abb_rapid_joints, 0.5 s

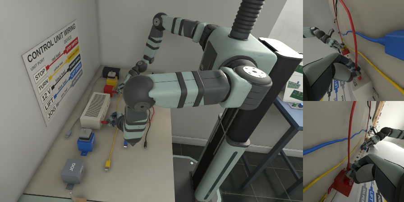R joints 96 35 4 93 -54 2 -152, 510 -214 38, 79 12 -60, -14 99 1, 0, tips 18 33 103, 21 47 107, 5 38 104, -8 35 53. L joints 92 14 14 99 -49 28 -150, 502 43 32, 81 -12 -57, 14 99 0, 0, tips 14 -32 104, 21 -43 106, 5 -46 107, -8 -34 52. Torso joints 778. Base. Camera 339 646 660, -3 -79 -61, -99 -5 11
T_ROB_R: MoveAbsJ [95.7,35.4,3.7,93.2,-54.5,2.2,-152.5], vmax, fine, tool0;
T_ROB_R: g_MoveTo 0.0;
T_ROB_R: Set_thumb [17.8,32.9,103.4];
T_ROB_R: Set_index [21.4,46.9,106.9];
T_ROB_R: Set_middle [4.8,37.6,103.8];
T_ROB_R: Set_ring [-8.1,34.6,52.5];
T_ROB_L: MoveAbsJ [91.7,13.5,13.6,98.6,-48.7,27.7,-150.2], vmax, fine, tool0;
T_ROB_L: g_MoveTo 0.0;
T_ROB_L: Set_thumb [14.1,-32.4,104.4];
T_ROB_L: Set_index [20.7,-43.1,105.6];
T_ROB_L: Set_middle [5.4,-46.3,107.1];
T_ROB_L: Set_ring [-8.3,-34.1,51.8];
Set_torso [777.8];
Set_base [0.0,0.0,0.0];

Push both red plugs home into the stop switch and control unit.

T_ROB_R: MoveAbsJ [94.8,34.8,4.9,90.7,-54.3,2.0,-151.3], vmax, fine, tool0;
T_ROB_R: Set_thumb [13.8,37.7,102.8];
T_ROB_R: Set_index [18.6,37.5,103.7];
T_ROB_R: Set_middle [4.8,37.4,103.7];
T_ROB_R: Set_ring [-8.1,34.7,52.6];
T_ROB_L: MoveAbsJ [91.8,13.3,13.9,95.0,-47.0,25.9,-147.1], vmax, fine, tool0;
T_ROB_L: Set_thumb [14.1,-47.3,99.2];
T_ROB_L: Set_index [17.9,-34.8,103.0];
T_ROB_L: Set_middle [4.6,-34.8,101.9];
T_ROB_L: Set_ring [-8.3,-35.1,50.8];
Set_base [0.1,0.0,0.0];
